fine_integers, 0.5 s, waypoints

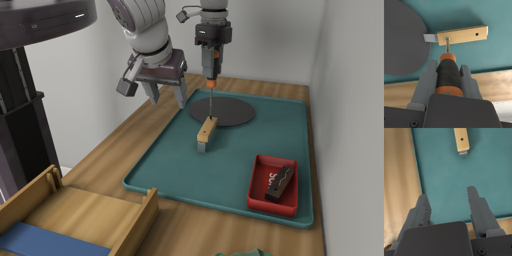R 492 -128 205, -1 48 -88, 100 0 -1, 52. L 535 80 205, 0 0 -100, -32 -95 0, 30. Base. Camera 713 -659 456, -26 83 -49, 95 30 0
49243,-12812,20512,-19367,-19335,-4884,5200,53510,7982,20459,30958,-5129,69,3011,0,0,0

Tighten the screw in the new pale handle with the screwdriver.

49280,-12747,20467,-19368,-19335,-4881,5200,53390,8065,20073,23527,-20761,34,2075,26,-18,-1
